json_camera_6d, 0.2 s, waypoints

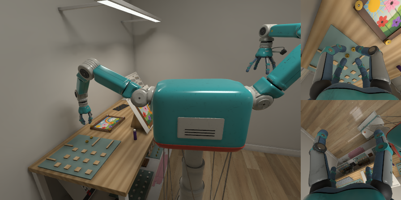R 654 -177 941, 4 94 35, -99 -1 15, 126, tips 0 -73 123, 72 0 123, 0 72 123, -72 0 123. L -458 157 1145, 4 94 34, 39 -33 86, 34, tips 0 24 123, 24 0 123, 0 -24 123, -24 0 124. Base. Camera 654, -4 -94 -35
{"right": {"position": [0.654, -0.177, 0.941], "rotation": [-0.143, 0.350, -0.926, -0.989, -0.014, 0.147], "gripper": 0.126, "thumb": [0.000, -0.073, 0.123], "index": [0.072, 0.000, 0.123], "middle": [0.000, 0.072, 0.123], "ring": [-0.072, 0.000, 0.123]}, "left": {"position": [-0.458, 0.157, 1.145], "rotation": [-0.920, -0.103, 0.379, 0.391, -0.326, 0.861], "gripper": 0.034, "thumb": [0.000, 0.024, 0.123], "index": [0.024, 0.000, 0.123], "middle": [0.000, -0.024, 0.123], "ring": [-0.024, 0.000, 0.124]}, "base": [0.000, 0.000, 0.000]}

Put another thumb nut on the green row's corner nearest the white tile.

{"right": {"position": [0.654, -0.177, 0.940], "rotation": [-0.143, 0.350, -0.926, -0.989, -0.014, 0.147], "gripper": 0.126, "thumb": [0.000, -0.073, 0.123], "index": [0.072, 0.000, 0.123], "middle": [0.000, 0.072, 0.123], "ring": [-0.072, 0.000, 0.123]}, "left": {"position": [-0.451, 0.174, 1.111], "rotation": [-0.999, 0.028, 0.044, 0.032, -0.345, 0.938], "gripper": 0.034, "thumb": [0.000, 0.024, 0.123], "index": [0.023, 0.000, 0.124], "middle": [0.000, -0.024, 0.124], "ring": [-0.024, 0.000, 0.124]}, "base": [0.000, 0.000, 0.000]}
